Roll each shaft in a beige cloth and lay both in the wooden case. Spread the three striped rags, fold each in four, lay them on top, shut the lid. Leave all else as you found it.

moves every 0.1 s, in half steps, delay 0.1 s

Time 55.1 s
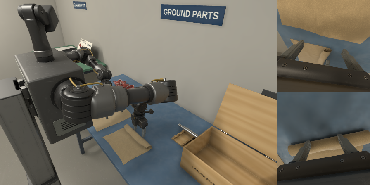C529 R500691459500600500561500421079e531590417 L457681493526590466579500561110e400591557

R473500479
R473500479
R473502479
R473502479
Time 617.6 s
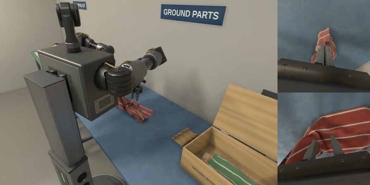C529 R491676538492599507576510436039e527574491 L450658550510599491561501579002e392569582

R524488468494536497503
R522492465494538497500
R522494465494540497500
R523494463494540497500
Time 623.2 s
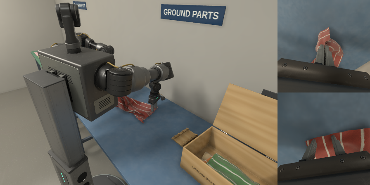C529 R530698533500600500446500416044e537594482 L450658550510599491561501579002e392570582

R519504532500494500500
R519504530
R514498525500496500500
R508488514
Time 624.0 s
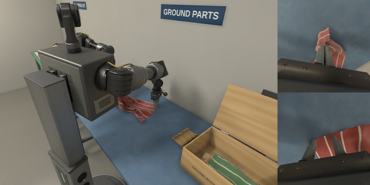C529 R535693540500600500449500414044e530593487 L450658550510599491561501579002e392570582

R486464463
R481466450e557462464
R478468441e554462461
R476468439
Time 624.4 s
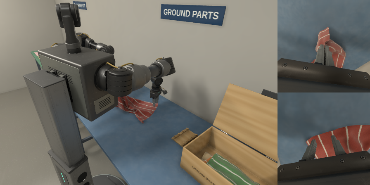C529 R532686533500600500449500414044e541586481 L450658550510599491561501579002e392570582

R479470446
R483480458
R489486472
hold
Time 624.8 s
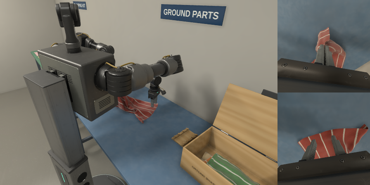C529 R528680523500600500449500414044e549581474 L450658550510599491561501579002e392569582

R499498496
hold
hold
hold
R495512495
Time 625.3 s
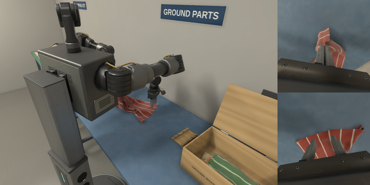C529 R528680521500600500449500414044e550580473 L450658550510599491561501579002e392569582

R490528490500502500503
R486544485500504500500
R484552485500506500500
R486552487
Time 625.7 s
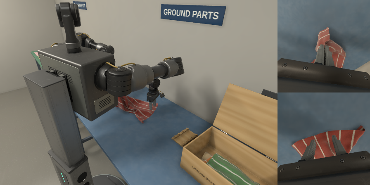C529 R526686519500600500448499415047e549584473 L450658550510599491561501579002e392569582

R490548490
R495542495
R496536497
R496526497
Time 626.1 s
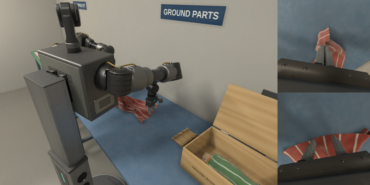C529 R524695518500600500447499415047e548591473 L450658550510599491561501579002e392569582

R498516500
R500508500
R500506500500500500497
hold
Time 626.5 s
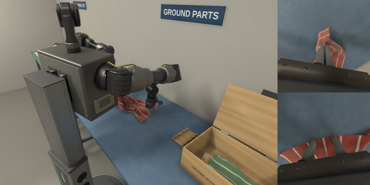C529 R523698517500600500447500415047e547594473 L450658550510599491561501579002e392569582

hold
hold
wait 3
R500504498500500500497
hold
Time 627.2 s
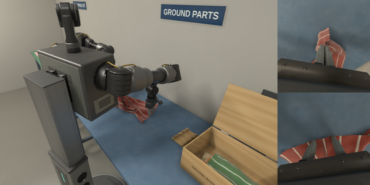C529 R523698518500600500447500415044e547594473 L450658550510599491561501579002e392569582

hold
hold
R500504498498500500495
hold
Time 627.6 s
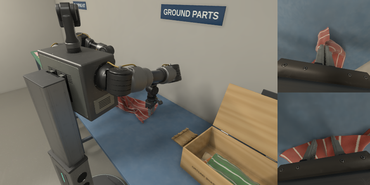C529 R524698517500600500447500416036e547594473 L450658550510599491561501579002e392569582

hold
R500504498500500500500
R500504498500500500495
hold
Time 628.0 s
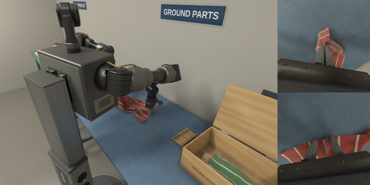C529 R524698518500600500446500416031e547594473 L450658550510599491561501579002e392569582

hold
hold
R498504500500500500495
hold
hold
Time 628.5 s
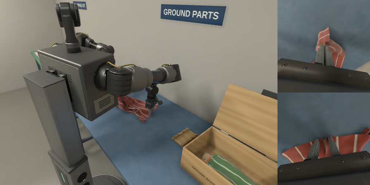C529 R524698518500600500446500416026e547594473 L450658550510599491561501579002e392569582

hold
R500504498500500502495
hold
hold
hold
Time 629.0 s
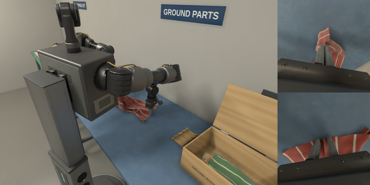C529 R523698518499600500446500416021e547594473 L450658550510599491561501579002e392569582

R500504498498500500496
hold
hold
hold
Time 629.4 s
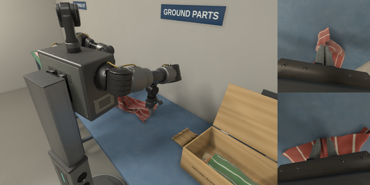C529 R524698518499600500446499416018e547594473 L450658550510599491561501579002e392569582

R500504498500500500495
hold
hold
hold
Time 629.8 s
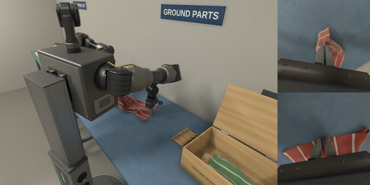C529 R524698518499600500446500416013e547594473 L450658550510599491561501579002e392569582

R498504498500500500494
R498504498500500500494
R500504500500500500495
hold
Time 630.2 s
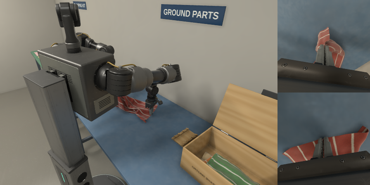C529 R523698517500600500446500416004e547594473 L450658550510599491561501579002e392569582

hold
hold
hold
hold
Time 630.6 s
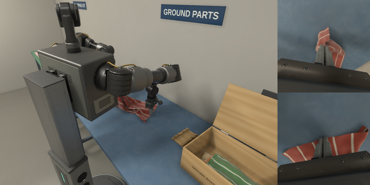C529 R523698518500600500446500416002e547594473 L450658550510599491561501579002e392569582

hold
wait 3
R500492498 L503496505
R503478496 L504492511
R505464495e513468496 L506488513502500500500
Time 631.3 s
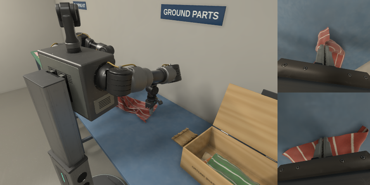C529 R523697517500600500446500416002e547594473 L450658550510599491561501579002e392569582

R505458495 L504488513
R505456495 L504486513502500502500
R505458495 L503486515502500502500
R507458493 L505488515502500502500
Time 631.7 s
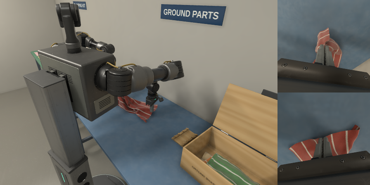C529 R524690517500600500446500416002e550588472 L451655553510599492562501579002e392567582

R512454492498502500500 L506490513502500502500
R512452490498504500500 L506488513502500502500
R512450490500504500500 L505488515
R512452488500504500500 L503488515502500502500
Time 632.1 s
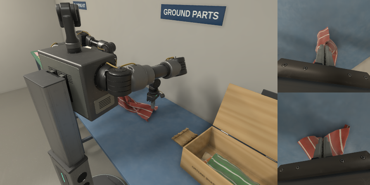C529 R526681515500600500445500416002e553581469 L452653556508599493562501579002e393565582

R514452488500504500500 L503490515502500502500
R514452488 L505492515504500503500e509482497
R516452489500504500500 L507494518e513478494
R514452488498504500500 L507494518504500503500e518476493
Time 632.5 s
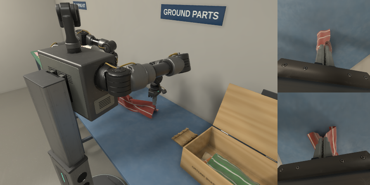C529 R529671513500600500443500418002e556575466 L453651559507600494562501579002e394563582

R515454486498504502500 L507494518e513480494
R514458488500504502500 L509496516504500503500
R514462488500504500500e509464483 L507498518503500505500
R516466489e504460489 L507500518503500505500
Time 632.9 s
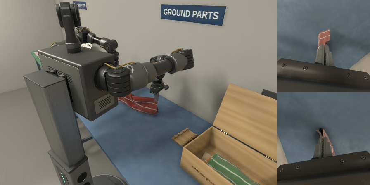C529 R532662511499600500441500419002e559569462 L455650563505600496562500579002e397559581

R518466489500504500500e502454488 L507500518503500505500
R516468489e507462481 L507502518
R517468487500504500500 L509502516504500503500
R517472487 L507500516504500503500
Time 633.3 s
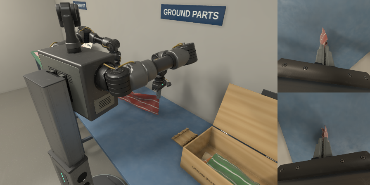C529 R535655508500600500439500421002e560561459 L456650566502600497562501579002e400559580

R516474489498502500500 L508500514503500505500
R512484492 L504500511
hold
hold
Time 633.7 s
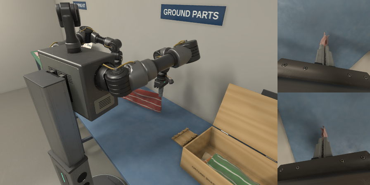C529 R538650506500600499438499421002e561557456 L458650569500600499562501578002e403558579

hold
hold
hold
hold
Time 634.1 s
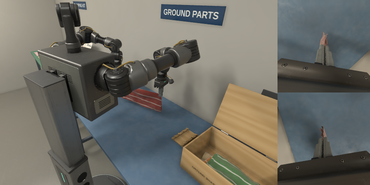C529 R538650506500600499438499421002e561557456 L458650569500600499562501579002e403558579

hold
hold
hold
hold
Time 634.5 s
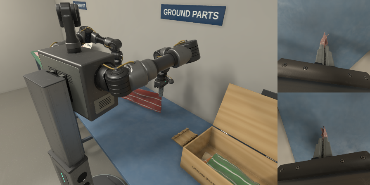C529 R538650506500600499438499421002e561557456 L458650569500600499562501579002e403558579

hold
hold
hold
hold
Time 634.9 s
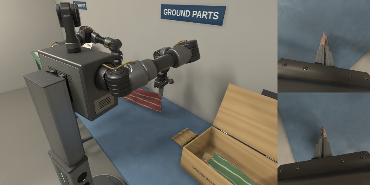C529 R538650506500600499438499421002e561557456 L458650569500600499562501579002e403558579

hold
hold
hold
hold
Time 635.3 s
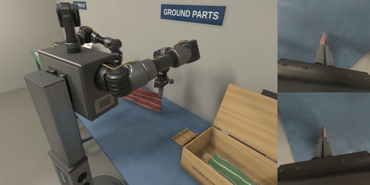C529 R538650506500600499438499421002e561557456 L458650569500600499562501579002e403558579

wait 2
R502510502 L502512502
R503522505 L503522505
R505532505 L505532507
R505532505502502500500 L505532507
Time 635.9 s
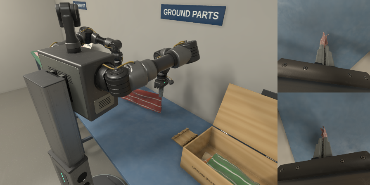C529 R538652507500600499438499421002e561559456 L458652570500600499562501579002e403560579

R502536500 L502536500
R497536495 L497538495
R492538488 L490538488
R487534483 L486536485
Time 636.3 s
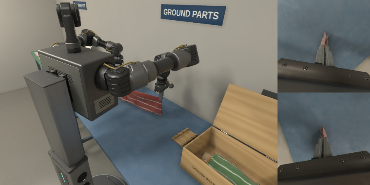C529 R539659507500600500438500422002e562564457 L459659570499600499562501578002e404565579

R480532476 L480532476
R477526471 L477526469
R472522464e505510493 L472520463e487510504
R471520460 L470518462e487510504
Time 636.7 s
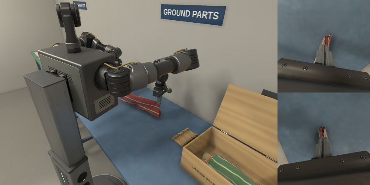C529 R536666503500600500438500422002e563568456 L455666566500600499562501579002e403569580

R471520460 L468520462500500498500e485512503
R470524462502500498500 L470524462502500498500
R471528466505500497500 L472528464505500497500
R472534464507500495500 L474534465507500495500
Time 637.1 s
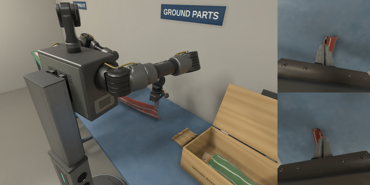C529 R530670495500600501438501422002e564571454 L449670558501600500562499578002e400572581

R473534467507500495500 L475536467507500493500
R473536467507500493500 L475536467507500493500
R475536469509500494500 L473536469509498494500
R473536467509500494500 L473536469509500494500
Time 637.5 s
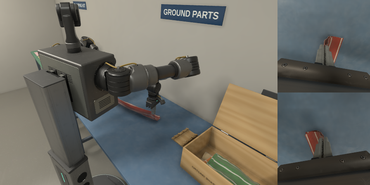C529 R525677489504600506438507422002e564577454 L444677552504600505562493578002e399578581

R475536467509500494500 L473536467509500494500
R475536467507500493500 L475536467507500493500
R475536467507500493500 L475534467510500492500
R475534467507500493500e485538516 L475534469510500492500e512538492
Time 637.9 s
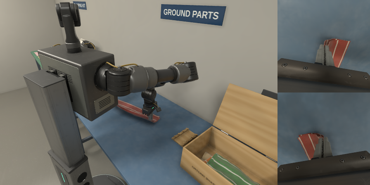C529 R520684482509599512438514423002e563585454 L439684545509599511561486578002e400586580

R475530471507500493500 L477532469507500493500
R478526474507500495500 L480528474505500495500
R482524476507500497500 L482524476505500497500
R484524477505500497500 L480522476505500497500
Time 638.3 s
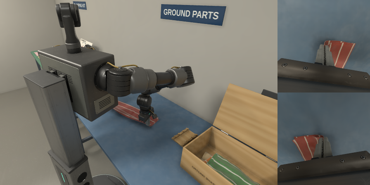C529 R515690476513598516439521423002e560593457 L434691540513598516560479577002e401594578

R482520476505500497500 L482520476505500497500
R482518476505500495500 L483518479505500497500
R483516479 L485514481
R487512483 L485512481
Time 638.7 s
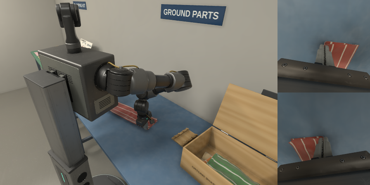C529 R511695472515597520440525424002e557599459 L431695535516597519560476576002e403600576

R487508483 L487508481
R487506483 L487506483
R492504488 L492504490
hold
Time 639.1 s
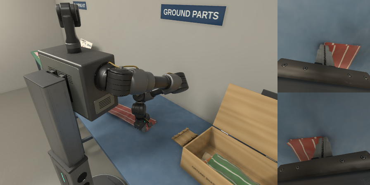C529 R509697468516597520440526424002e554603461 L428697532516597519560475576002e406603574

hold
L500500500
hold
R498500498498500502510 L498500498500500502510
R495500495495500503500 L495500493495500503500
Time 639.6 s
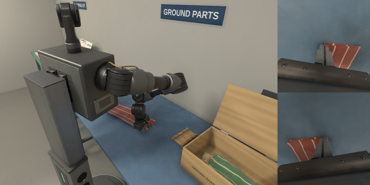C529 R508697468516597520440526424002e553603461 L428697531516597519560475576002e406604574

R493502493491500506520 L494500491493500507520
R494500491488500510500 L492500490488500510500
R492500488486500512510 L490500490486500512511
R492498488485500514500 L492498490484500511500
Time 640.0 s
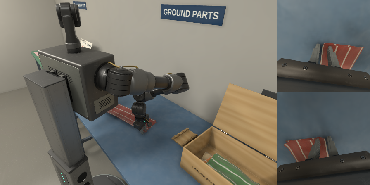C529 R507697467512598515439519423022e555602459 L427697530512598515561481577022e405603575

R492496488485500514510 L492498488484500511510
R492494490486500512500 L492494488486500512500
R493486493488500508500e506478503 L495486493490500508500
R496474497e502470513 L498474498
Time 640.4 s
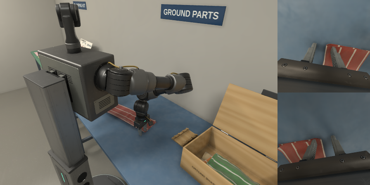C529 R506696464503600505438506422042e559600455 L425696528504600505562494578042e401601576

R501462504498498502505 L502464500498502502505
R503456515500494500500 L509458497500506500500
R506456525500484500503 L515462497502516500503
R508466536500472500500 L519472495502528500500e536472494
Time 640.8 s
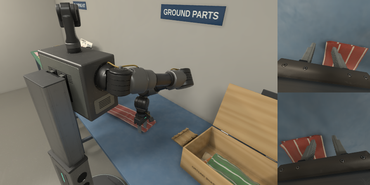C529 R505690465501600502439503421047e559593458 L425690527502600502563497578047e403595577

R510474545498464500503 L521480496504536501503e536480494
R511476553498462500500 L521482496504538501500e536482490
R511476553498462500503 L523484494504540499503e537484488
R511476555498462502500 L523484494504540499500
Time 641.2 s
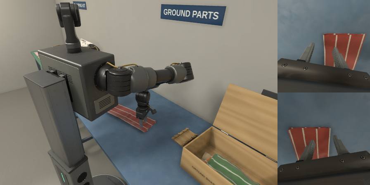C529 R507684473501600502458502409053e559586460 L429685526503600504578496562053e410591576

R511478553498460502503 L524484492504540501503
R513478553498460500500 L525484494504538501500
R511478551500462500503 L526486492504538501503
R511478553500462500500 L524486492504538499500
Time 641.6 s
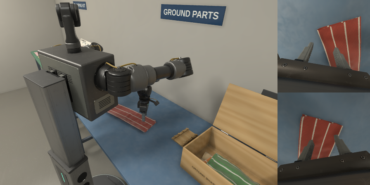C529 R510679484500600500484500401059e558580463 L434682525504600506592494538059e417587574

R505480552500462502503 L524488488506538499503
R499486551498462502500 L527490485506538501500e549482478
R491494549498462502503 L532492479508538501503e563482468
R486500546497462504500 L533496475508538501500e564488461
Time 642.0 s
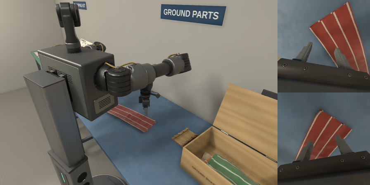C529 R511675494499600499510499401065e556576466 L439680523506599508599493512065e424585571

R480504545497462506500 L534498471510538500500e571490454
R476506542497462506500 L534500471510536500500e575480446
R474508542499462506505 L534502468510538500505e576478440
R476508542499462506500 L534502468510538502500e565488445
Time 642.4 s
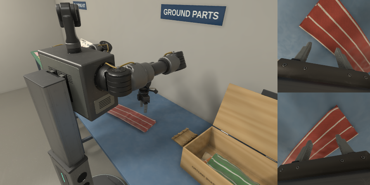C529 R507676504497600496536498407068e550576473 L446679518508599513599494486068e438582562

R476508542497462506503 L534502468510536502503
R474508544497462506500e456496539 L534502469510536502500
R474508544497462504503 L532504469510538500503
R474508544499462504500 L534504469510538500500
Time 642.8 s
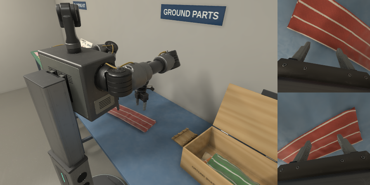C529 R502678512494600493559498420076e543576480 L453680511511598517592497461076e450581551

R473512538499466504500 L532506467508534501500
R473512536499474504500 L534506468506524501500
R470516531497484504500 L534510469504516501500
R466518531 L534514469
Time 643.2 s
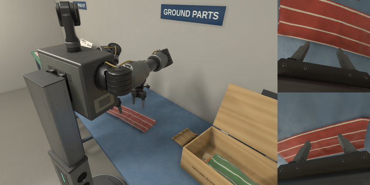C529 R497680520493599491576499436079e534577487 L459681505514597520581500441079e456582543

R467518527 L531516473
R469518523 L529516475
R479514515 L522512482
hold
